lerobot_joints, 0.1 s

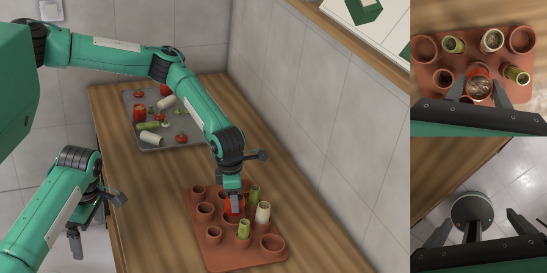R joints 72 45 -80 134 -102 97 -93, 396 -151 1040, 0 0 -100, 0 -100 0, 110. L joints 75 28 -88 79 -111 77 64, 701 147 945, 17 3 -99, 18 -98 0, 52. Torso joints 741. Base. Camera 767 -844 1854, -13 81 -57, 98 19 5
{"right_j1.pos": 71.7, "right_j2.pos": 44.7, "right_j3.pos": -80.1, "right_j4.pos": 133.7, "right_j5.pos": -101.6, "right_j6.pos": 96.6, "right_j7.pos": -92.8, "right_grip.pos": 100, "left_j1.pos": 75.0, "left_j2.pos": 27.7, "left_j3.pos": -88.5, "left_j4.pos": 79.1, "left_j5.pos": -110.9, "left_j6.pos": 77.5, "left_j7.pos": 64.0, "left_grip.pos": 47, "t1.pos": 741.1, "forward.pos": 0.0, "left.pos": 0.0, "turn_left.pos": 0.0}

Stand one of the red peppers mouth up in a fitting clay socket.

{"right_j1.pos": 71.7, "right_j2.pos": 44.7, "right_j3.pos": -80.1, "right_j4.pos": 133.7, "right_j5.pos": -101.6, "right_j6.pos": 96.6, "right_j7.pos": -92.8, "right_grip.pos": 100, "left_j1.pos": 75.0, "left_j2.pos": 27.7, "left_j3.pos": -88.4, "left_j4.pos": 79.0, "left_j5.pos": -110.9, "left_j6.pos": 77.6, "left_j7.pos": 64.3, "left_grip.pos": 43, "t1.pos": 741.2, "forward.pos": 0.2, "left.pos": -0.2, "turn_left.pos": 0.0}
